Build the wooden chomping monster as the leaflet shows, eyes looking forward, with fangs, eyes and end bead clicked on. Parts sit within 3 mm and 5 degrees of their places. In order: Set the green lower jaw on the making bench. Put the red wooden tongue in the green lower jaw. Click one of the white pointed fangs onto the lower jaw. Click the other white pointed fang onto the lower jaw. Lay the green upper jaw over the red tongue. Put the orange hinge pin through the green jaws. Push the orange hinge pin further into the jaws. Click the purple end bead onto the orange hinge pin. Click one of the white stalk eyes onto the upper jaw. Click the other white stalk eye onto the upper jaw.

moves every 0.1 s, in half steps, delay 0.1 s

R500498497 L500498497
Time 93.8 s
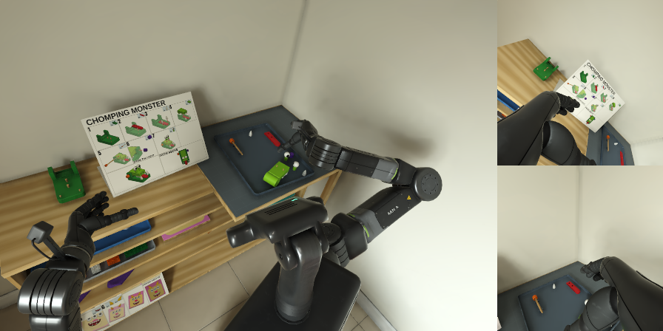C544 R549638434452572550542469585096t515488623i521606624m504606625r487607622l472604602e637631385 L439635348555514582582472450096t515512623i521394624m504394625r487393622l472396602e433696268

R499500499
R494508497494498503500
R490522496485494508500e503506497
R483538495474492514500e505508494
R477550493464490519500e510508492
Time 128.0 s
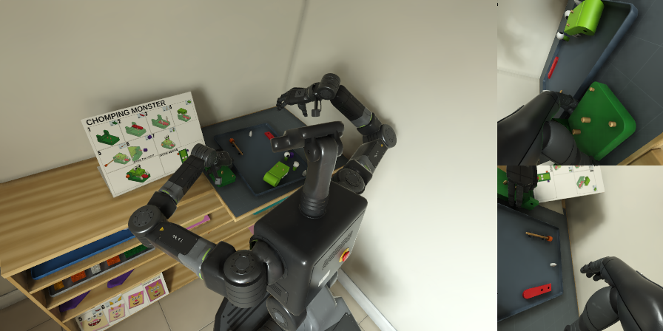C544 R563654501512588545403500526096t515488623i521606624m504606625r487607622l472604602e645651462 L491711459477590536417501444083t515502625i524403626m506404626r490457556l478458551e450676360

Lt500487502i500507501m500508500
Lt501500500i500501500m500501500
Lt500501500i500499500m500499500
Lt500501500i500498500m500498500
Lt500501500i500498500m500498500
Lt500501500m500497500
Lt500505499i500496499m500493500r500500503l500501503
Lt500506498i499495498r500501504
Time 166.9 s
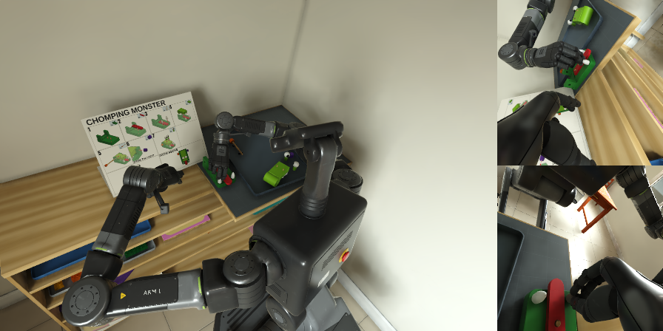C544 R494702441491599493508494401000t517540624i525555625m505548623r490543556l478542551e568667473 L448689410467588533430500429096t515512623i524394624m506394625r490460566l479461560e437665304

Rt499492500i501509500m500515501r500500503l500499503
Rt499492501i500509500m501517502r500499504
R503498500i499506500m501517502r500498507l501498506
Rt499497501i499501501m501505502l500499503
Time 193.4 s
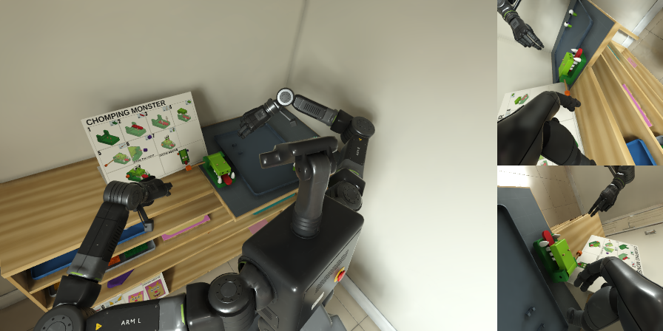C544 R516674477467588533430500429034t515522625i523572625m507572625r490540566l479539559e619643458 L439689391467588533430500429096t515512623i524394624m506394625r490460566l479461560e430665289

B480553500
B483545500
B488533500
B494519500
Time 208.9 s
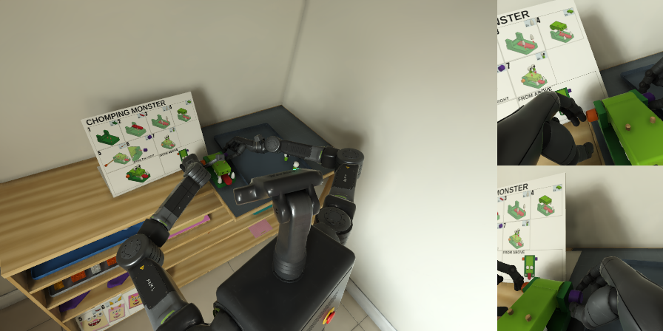C544 R498703476431566470447482583008t515532624i515564625m506545563r490542556l478542551e610660431 L472705451519588543562523425034t515477624i523429625m506428625r490460566l478461559e448680339

hold
Rt500498500i500502500
Rt500498500i500502500
Rt500497500i500503500
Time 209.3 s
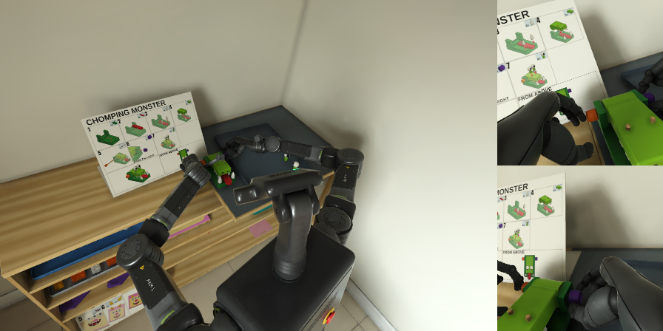C544 R498703476431566470447482583010t515530624i515566625m506545563r490542556l478542551e610660431 L472705451519588543562523425034t515477624i523429625m506428625r490460566l478461559e448680339

Rt500496500i500502500m500499504r500498502l500499501
Rt500496500m500499506r500498506l501498506
Rm500500506l500499504
R500494497m500500504l500499503
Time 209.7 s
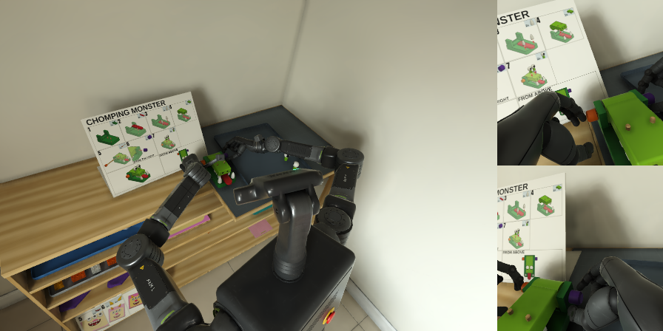C544 R498703476431566470447482583016t515526624i515569625m506544567r490540560l479540554e610660431 L472705451519588543562523425034t515477624i523429625m506428625r490460566l478461559e448680339

R506488500t500499500r500500502l501498503
R514484502m500500502r500500502
R526494502m500500502r500500502
R531506499m500500502r500500502l500500501
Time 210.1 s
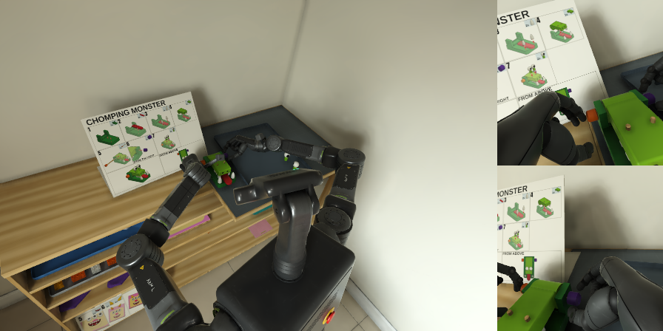C544 R500702477431566470447482583017t515525624i515569625m506544570r490540563l479538558e611660431 L472705451519588543562523425034t515477624i523429625m506428625r490460566l478461559e448680339

R529512489m500500502r500500502
R525506482m500500502r500500502l500501501
R510502480 L498496496
R499498486m500500502l500501501 L497494497e497488503
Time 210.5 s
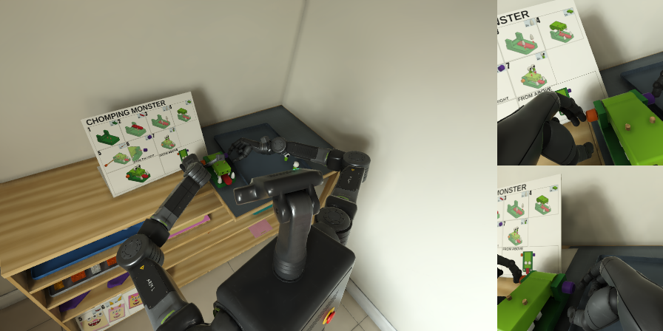C544 R505704475431566470447482583017t515525624i515569625m507544573r490540566l479539559e615661429 L472705452519588543562523425034t515477624i523429625m506428625r490460566l478461559e448680339

R490496488e493490505 L500496500e497480506
R485496489m500499501e492490506 L506496503e502478510
R485496487 L513498504e506482511
R484498485i500501500 L517496505e509482514
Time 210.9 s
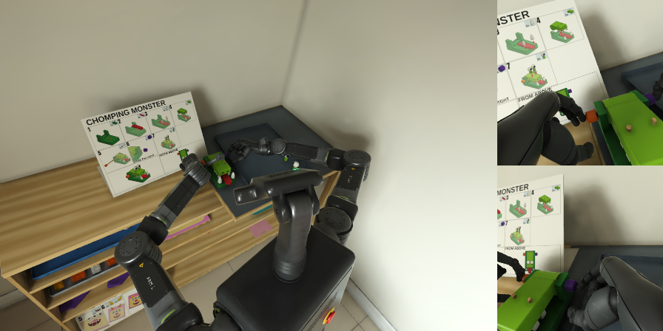C544 R504704474431566471447482583016t515525624i515568625m507544574r490540566l479539559e615659429 L472705452518588543562523425034t515477624i523429625m506428625r490460566l478461559e448678339

R482496484 L520496508i502500501e512482514
R479498481 L522496509501502499500i502499501e513484515
L523498507i504499501e512490514
R481498483500496500500i501501501 Li504498501
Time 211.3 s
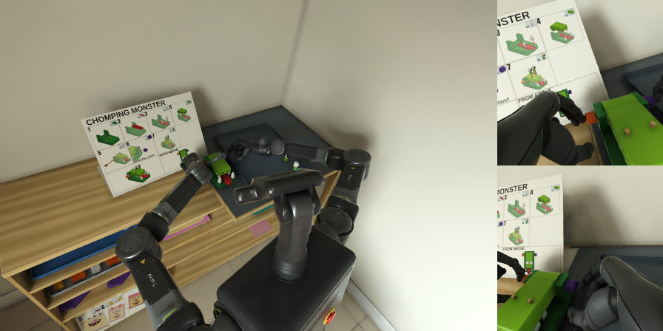C544 R503704474431567472448482584016t515525624i514569625m507543574r490540566l479539559e615658429 L472705453517589543564524426033t515478624i521430625m506428625r490460566l478461559e448674340

R488498486 L515498498i505497501
R497496492 L508498494e494490497
R507498498i501501501 L497498489i504497501e488490492
R513498504 L489498485i504498501e485492489
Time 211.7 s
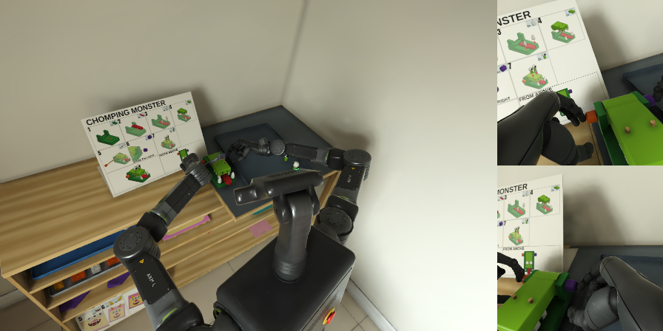C544 R503704474431567472448482584017t515525624i514569625m507543574r490540566l479539559e615659429 L472705452517588543564523427034t515478624i523429625m506428625r490460566l478461559e447673340

R513498504 L490498488
Li499501500
Li498502499
Ri499499499
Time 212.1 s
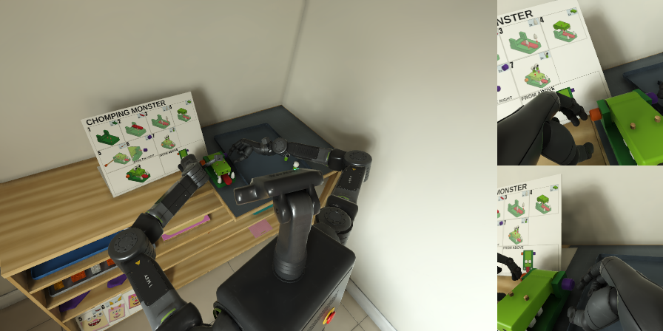C544 R506704475431567471447482583017t515525624i515570626m507543574r490540566l479539559e616660428 L470705451519588543562523425034t515478624i525428626m506428625r490460566l478461559e445673338

hold
R503484500 Li499500500
R510462504
R517442508
R520438508
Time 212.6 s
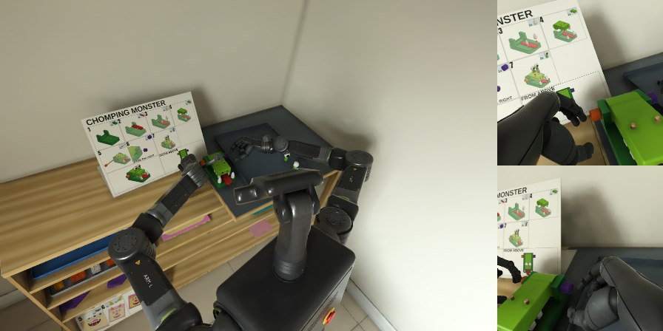C544 R507700475431567471447482583017t515525624i515569625m507543574r490540566l479539559e617659428 L470705451519588543562523425034t515478624i524429625m506428625r490460566l478461559e445672338

R516450506
R509472502
R503490500
hold
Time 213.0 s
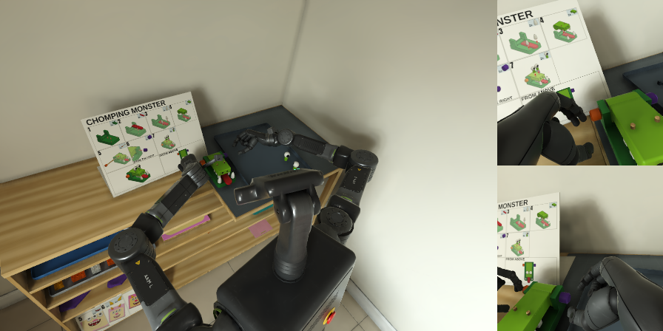C544 R509693477431567471447482583017t515525624i515569625m507543574r490540566l479539559e619657427 L470705451519588543562523425034t515478624i523429625m506428625r490460566l478461559e445672338

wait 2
Rt500496501i501506502m499500504
Rt500485502i500517502m499504521
Rt500473501i506528501m498525542
Rt500469498i505526498m499549545
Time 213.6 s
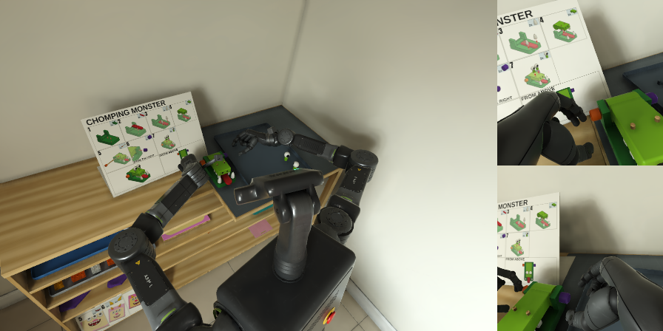C544 R509693477431567471447482583025t515520625i515576627m506543581r490540566l479539559e619657427 L470705451519588543562523425034t515478624i523429625m506428625r490460566l478461559e445672338

Rt501477497i506519497m499551528
Ri505509497m502539508
Rt500496499m502520500
hold
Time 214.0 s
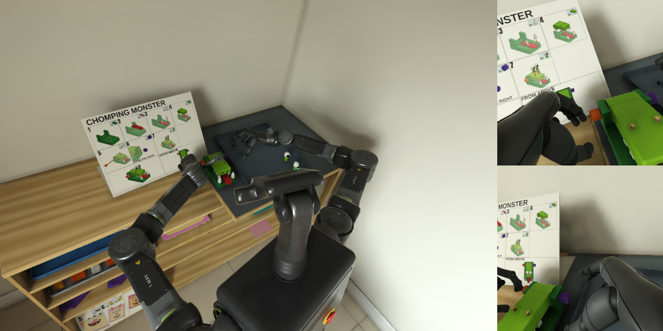C544 R509693477431567471447482583096t515488623i523603625m505600626r490540566l479539559e619657427 L470705451519588543562523425034t515478624i523429625m506428625r490460566l478461559e445672338

hold
R520492493505502488500t500502501i500499500m500497500 L487480488499502501500
R545486489510506474500t500508501i500494500m500491500 L471466476496508504500
R576478485518512457500t500512502i500491500m500488500 L454458458491522513500
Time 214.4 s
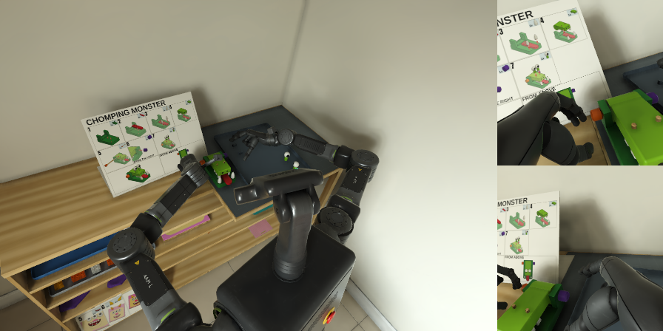C544 R510693477433568471447483583096t515488623i524601626m506605625r490540566l479539559e620657426 L470704450519588543562523425034t515478624i523429625m506428625r490460566l478461559e444672338

R594478483522514447500t500513501m500489500 L445464445484540521500
R610478483525516436500i500492499m500488500 L436472434479554529500
R615478483526518432500i500491500m500488500 L431476427476562535500
R620476484526518429500t500504499i500490500m500488500 L430478423479564541500e452450443
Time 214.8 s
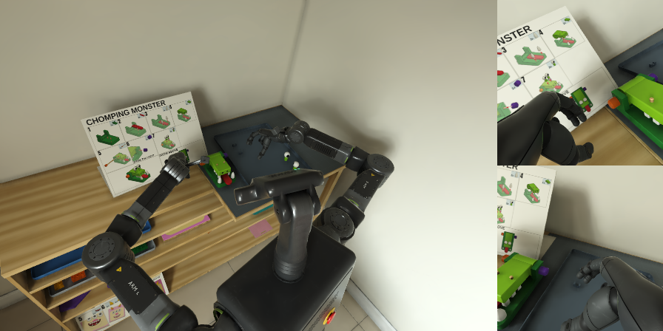C544 R528690475456589486449488585072t515503626i523591626m506591626r490540566l479539559e629655420 L460698441516594530541522412034t515478624i523429625m506428625r490460566l478461559e435665329

R620476484525518428500t500508500i500489500m500488500 L430478420485566543500e456458441
R620478484522518425500t500510500i500489500m500495500 L429480417490566547500
R615482483521518427500t500508500i500495500m500495500 L432480417492566547500
R608490485518516433500t500508500i500496500m500497500 L431482416495566547500
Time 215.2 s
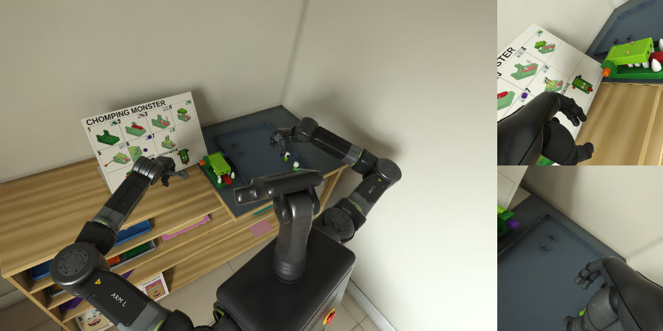C544 R555687474505600508458495590049t515512625i523575626m506576626r490540566l479539559e634656416 L445694423495599516490515402034t515478624i523429625m506428625r490460566l478461559e426657317

R593500487514514443500t500499499i500497499 L432482417499566545500
R565518491507508460500t500504499i500495499m500496499r500500498l500500499 L434482418505564545500
R538532494503504476500i501500500m500499500r499500500l501500500 L435484422508560542500
R517528496i500500501m500499500r500501500 L447488436507548534500e481504437
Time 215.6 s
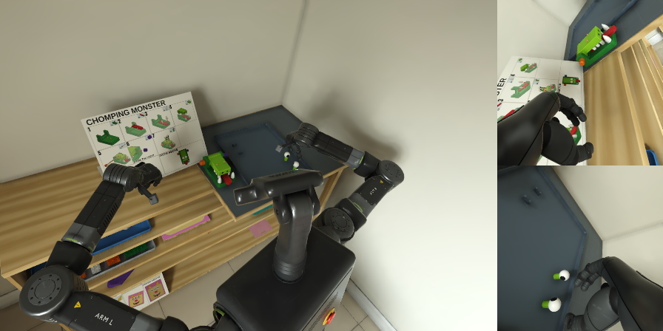C544 R572688473537592515465499594041t515516624i523571625m506572625r490540565l478539559e635656414 L431691408474594523447506415034t515478624i523429625m506428625r490460566l478461559e420656303

Rt500507500i500499500m500498500r500500499l500500499 L462492452505536524500e488502451
Rt500500501i500501500m500501500r500500501l500500501 L479494473505520513500
Rt500501500r500500501l500500501
Rr500500501
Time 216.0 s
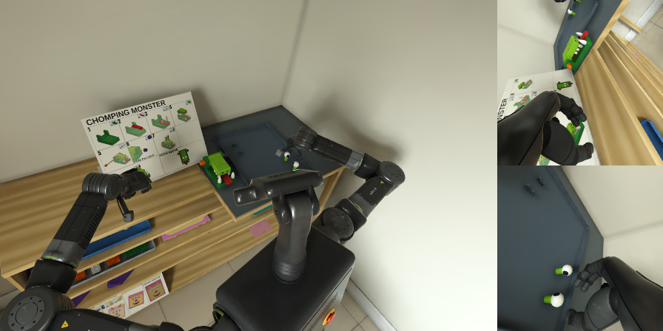C544 R574690472539591515465500594035t515521624i524571625m506571625r490540565l479539559e636656413 L425689401467588533430500428034t515478624i523429625m506428625r490460566l478461559e417657293

hold
R500498497
hold
R500500497
R504518498
R510542501
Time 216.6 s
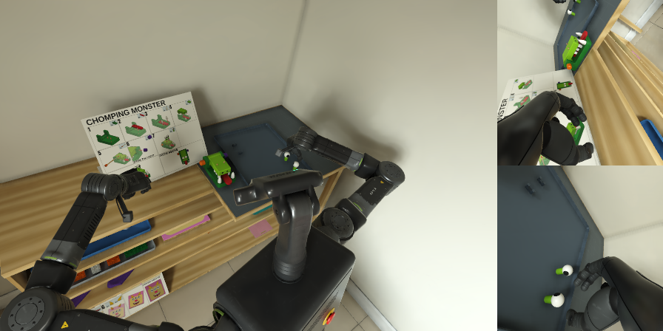C544 R573691473539591515465500594038t515520624i524573626m506573625r490540566l479539560e636656413 L425689401467588533430500429034t515478624i523429625m506428625r490460566l478461559e417657293

R511556502500498500500
R511554502
R508542500e508506494
R507530498e506506497
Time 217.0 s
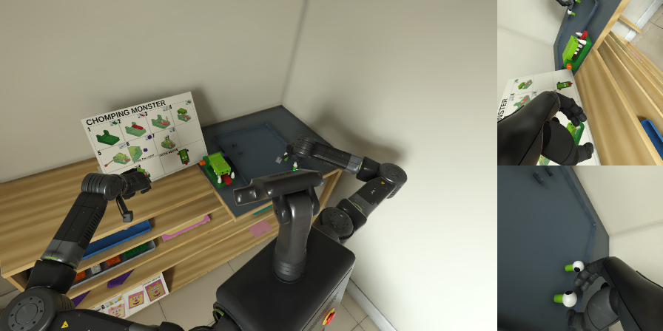C544 R576701473539591515464500593038t515520624i524573626m506573625r490540566l479539560e638657411 L425689401467588533430500428034t515478624i523429625m506428625r490460566l478461559e417657293

R501514499e503506500
R501504499
hold
hold
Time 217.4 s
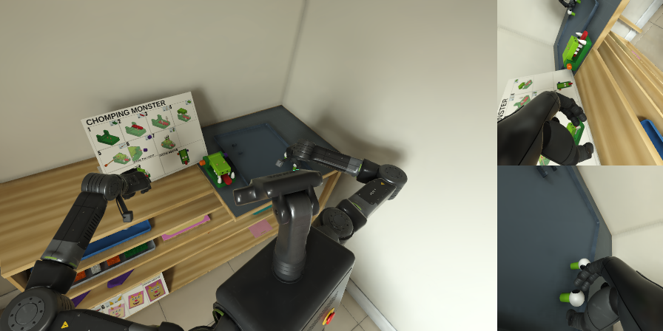C544 R576704474539591515464500593038t515520624i524573626m506573625r490540566l479539560e638658411 L425689401467588533430501428034t515478624i523429625m506428625r490460566l478461559e417657293

hold
Rt500505500i500494500m500495500
hold
Ri500494500m500495500
Rt500503500i500494500m500495500
Rt500503500i500494500m500495500
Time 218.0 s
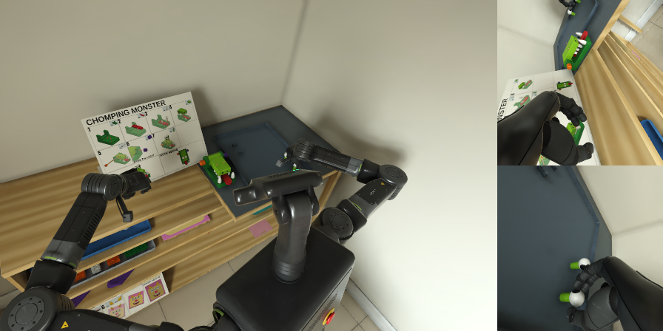C544 R576704474539591515464500593028t515525624i524567626m506568625r490540566l479539560e638658411 L425689401467588533430500428034t515478624i523429625m506428625r490460566l478461559e417657293

Rt500503500i500494500m500495500
Rt500499500i500498500m500495500
Rt500501499i499498499m500499499
Rt500507499i499496499m500498499r500500498l500500498
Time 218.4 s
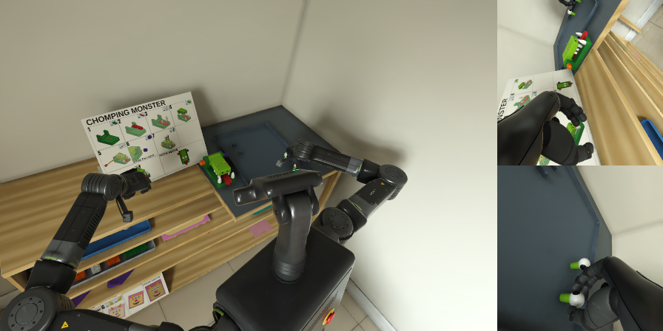C544 R576704474539591515464500593022t515525624i524562626m506563626r490540566l479539560e638658411 L425689401467588533430500428034t515478624i523429625m506428625r490460566l478461559e417657293

Ri499497499m500499499r500500497
Rr500500497l501500497
Ri500496499m500498499r500500497
Rr500500497l501501498
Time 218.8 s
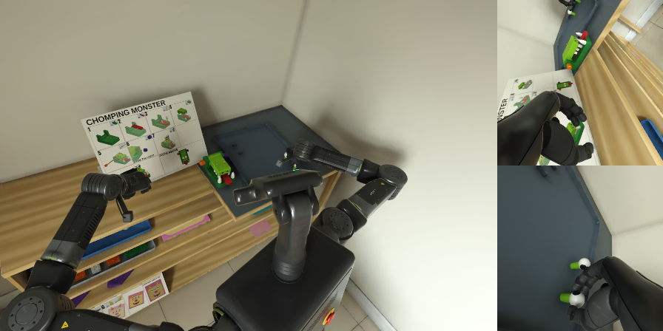C544 R576704474539591515464500593021t515526624i524562626m506563625r490540564l479539558e638658411 L425689401467588533430500428034t515478624i523429625m506428625r490460566l478461559e417657293

Rm500497499r500500497l500500498
Rt501507498i499496499r500500497l500500498
R500494497r500501498l500500498
R497476497r500501498l500501498
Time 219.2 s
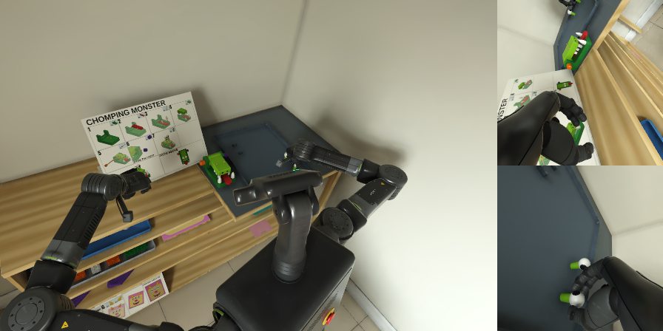C544 R576704474539591515464500593021t515526624i524562626m506563625r490540560l479540555e638658411 L425689401467588533430500428034t515478624i523429625m506428625r490460566l478461559e417657293

R496452496500498500500
R481438494500486500500r500501498l500501498
R467436489500472500500
R440448483500450500500t501508499r500501499
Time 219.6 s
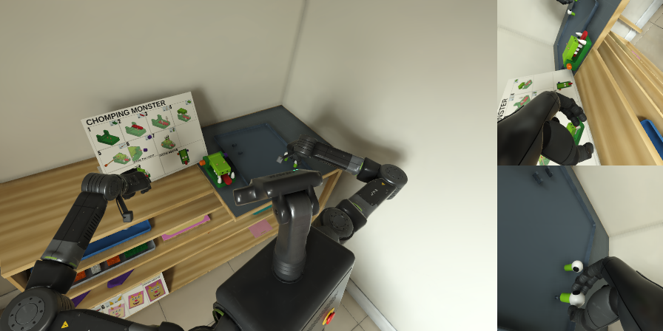C544 R575698473539591516462500592021t515527624i524562626m506563625r490541558l478541553e638658411 L425689401467588533430500428034t515478624i523429625m506428625r490460566l478461559e417657293

R420462478499432499500
R407474475499420499500t501508498i499495498r499501499
R404478475500416500500m500496499l500501499
R404478475500414500500
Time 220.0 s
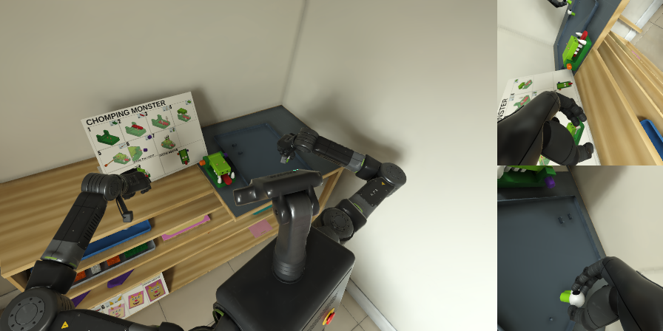C544 R563691471532591527434501575021t515527624i524562626m506563625r490542557l478541552e637657412 L425689401467588533430500428034t515478624i523429625m506428625r490460566l478461559e417657293

R404478475500414500500r500501499
R403478476500414500500
R403478476499414501500
R401478478499414501500e450482546
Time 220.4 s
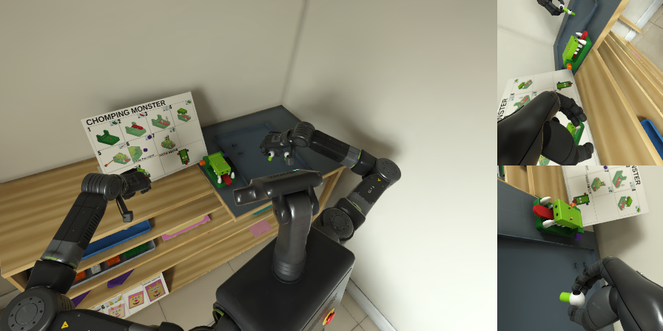C544 R545687467514590540404502528021t515527624i524562625m506563625r490543556l478542551e632655417 L425689401467588533430500428034t515478624i523429625m506428625r490460566l478461559e417657293

R403478479500414500500e437476551
R403478479500414500500e425472553
R404480481500416500500 L501500496500502500500
R403478479500414500500
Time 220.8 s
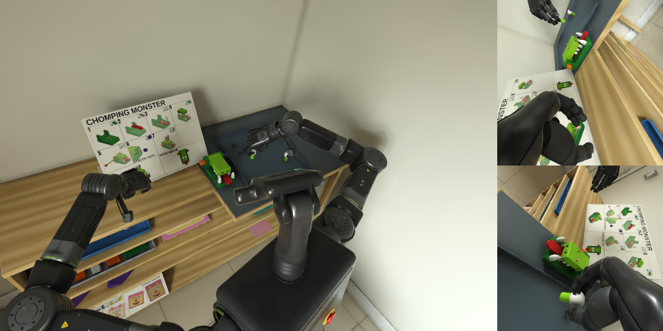C544 R523683462488591540406503466021t515527624i524561625m506563625r490543556l478542551e621651426 L425689401467588533430500428034t515478624i523429625m506428625r490460566l478461559e417657293

R403478479501414501500 L500496497
R410486480501422501500
R423500484501434501500
R450520490500456500500
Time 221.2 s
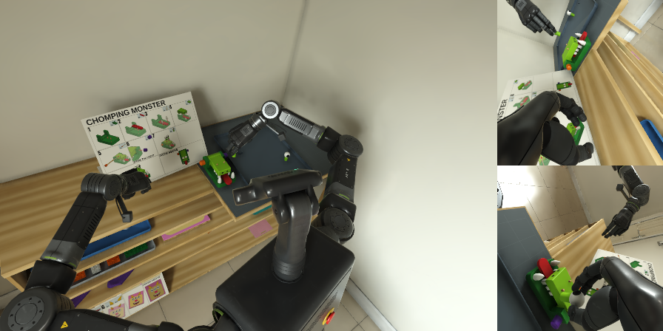C544 R504679458468591528438502422021t515527624i524561625m506563625r490543556l478542551e600648435 L425689401467588533430500429034t515478624i523429625m506428625r490460566l478461559e417657293

R474536493500476500500e458508510
R494532497
hold
R501500499501500501500
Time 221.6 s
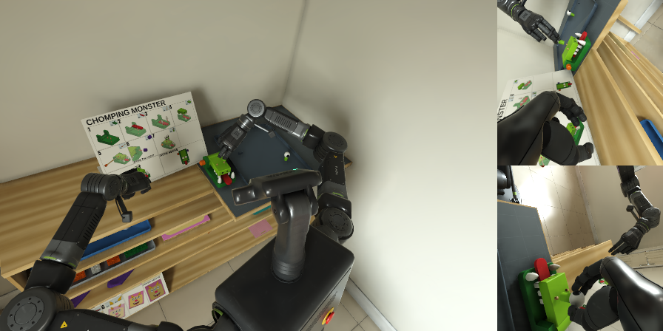C544 R497685457463591521455502411021t515527624i524562625m506563625r490543556l478542551e591650437 L425689401467588533429500429034t515478624i523429625m506428625r490460566l478461559e417657293

hold
hold
R503502497507504504500
R504506496513506506500
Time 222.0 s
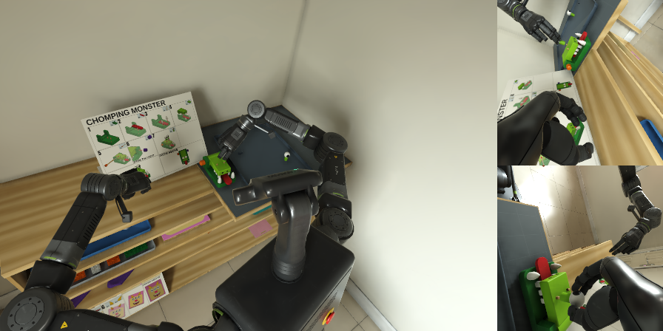C544 R497685457463590521455503411021t515527624i524561625m506563625r490543556l478542551e591650437 L425689401467588533430500429034t515478624i523429625m506428625r490460566l478461559e417657293

R504506496513506506500
R501504496
R500506497
R499510499t502509498i499496499
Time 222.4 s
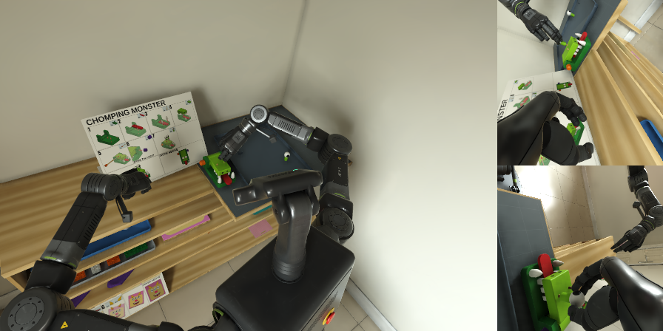C544 R497687457460587528452507412021t515527624i524561625m506563625r490543556l478542551e595651436 L425689400467588533429500429034t515478624i523429625m506428625r490460566l478461559e417657293

R500510497
R500506497
hold
hold
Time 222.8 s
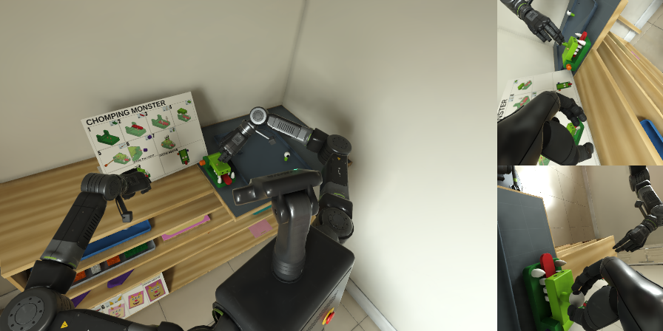C544 R497689457460587528452507412021t516527624i524562625m506563625r490543556l478542551e595651436 L425689401467588533429500429034t515478624i523429625m506428625r490460566l478461559e417657293

hold
hold
R501500499
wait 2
Rt500506499i500497500m500497499
Rt500502500i500499500m500499500
Rt500499500i500501500m500501500
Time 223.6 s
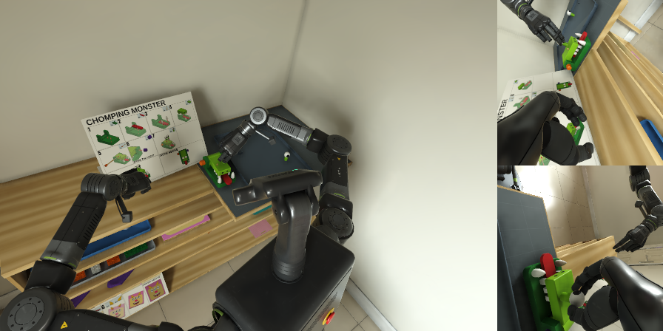C544 R497689457460587528452507412021t516527624i524562626m506563625r490543556l478542551e595652436 L425689400467588533430500429034t515478624i523429625m506428625r490460566l478461559e417657293

Rt500499500
R500498497t500498500i500502500m500502500
Rt500498500i500503500m500503500
Rt500497500i500503500m500503500
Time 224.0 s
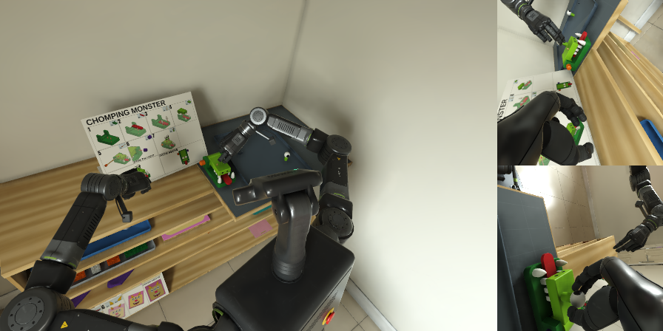C544 R497689457461587528452507412024t515525624i524563626m507565626r490543556l478542551e595652436 L425689401467588533430500429034t515478624i523429625m506428625r490460566l478461559e417657293

Rt500499500i500505500m500504500r500499502l500499501
Rt500501500r500498506l501498505
Rr500499504l500499503
R501496496r500497504l501499505
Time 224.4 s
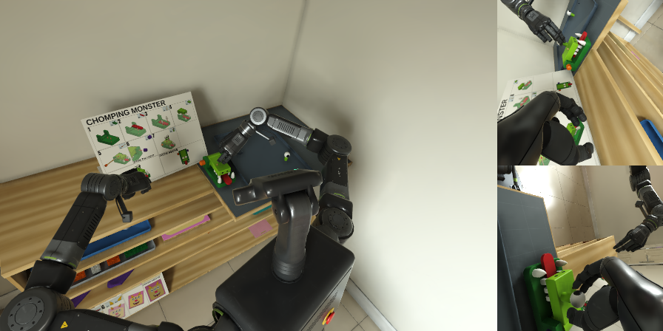C544 R497689457460587528452507412030t515523624i524567626m507568626r490542557l478541552e595652436 L425689401467588533429500429034t515478624i523429625m506428625r490460566l478461559e417657293

R505488494r500498504l501499504
R507480493499500499500
R503472497490500488500l500499502
R496470502480502474500r500500502
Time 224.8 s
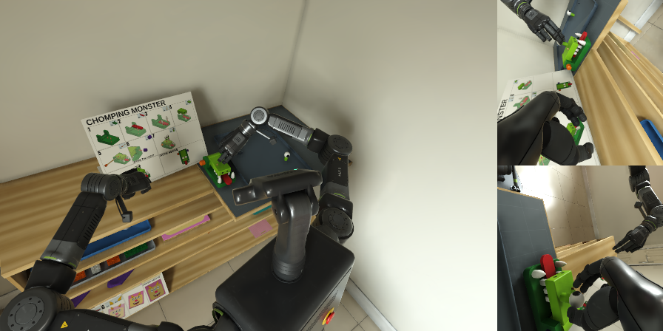C544 R498688456461588528452507412030t515524624i524569626m507569626r490539564l479539558e596651436 L425689401467588533429500429034t515478624i523429625m506428625r490460566l478461559e417657293

R488470508470502459500r500501502l500500501e399466513
R486474509464502448500e372462508
R488480508466502451500
R492488506474502463500
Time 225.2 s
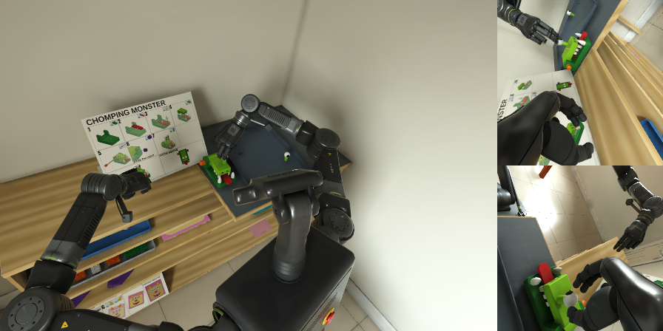C544 R497683457483598512453502412030t515524624i524569626m507569626r490540566l478539559e580646438 L425689401467588533430500429034t515478624i523429625m506428625r490460566l478461559e417657293

R497496503485502478500
hold
hold
hold
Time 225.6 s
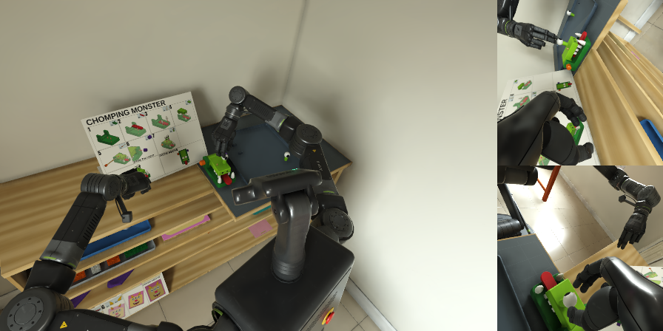C544 R497682458500600499452500412030t515524624i524569626m507569626r490540566l478539559e566644437 L425689401467588533429500429034t515478624i523429625m506428625r490460566l478461559e417657293

hold
R500500497t500505500i500494500m500494500
Rt500511500m500489499
R501502496i500493499m500494499
R501502496t500504500i500493500m500494500
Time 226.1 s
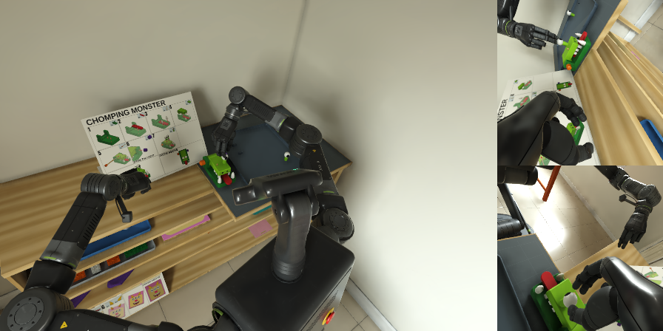C544 R497683458500600500452500412021t515529624i524565626m507564626r490540566l478539559e566644437 L425689400467588533430500429034t515478624i523429625m506428625r490460566l478461559e417657293

R500504497t500499500i499498500m500499500
R501504499t501509497i499495498m499494498r500500499l501500499
Rt500501500i500499500m500499500r500500499l501500500
R501502499t500506498i500496499m500497499
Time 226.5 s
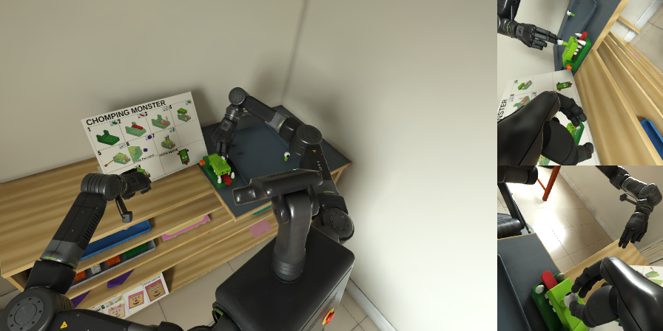C544 R497684458500600500452500412009t516535624i523559625m506559625r490540566l479539559e567645437 L425689400467588533429500429034t515478624i523429625m506428625r490460566l478461559e417657293

R500506497t501514494i499491497m500493497r500500497l500500498
R500512497t503524489i497486494m499488494
R503518497t502516493i498492497m499492496r500500497l501500497
R503524500t501506498i499496499m500499500r500500497l501501497
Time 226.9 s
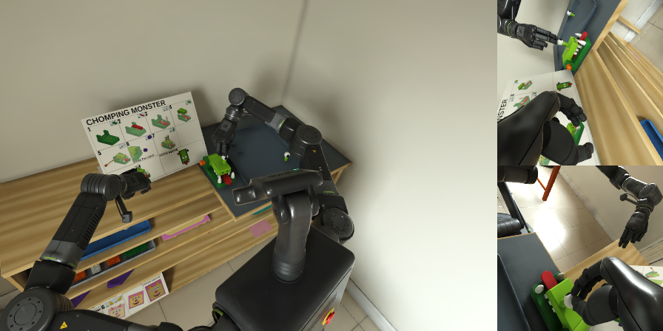C544 R496684458500600500452500412000t516543621i523554624m506552622r490540563l479539558e567645437 L425689400467588534429500429034t515478624i523429625m506428625r490460566l478461559e417657293

R501526501t500498501i500499500m500503502
R501528501t500494502i500501500m501504502r500500497l500500498
R501530501r500501498l500501499
R501528501
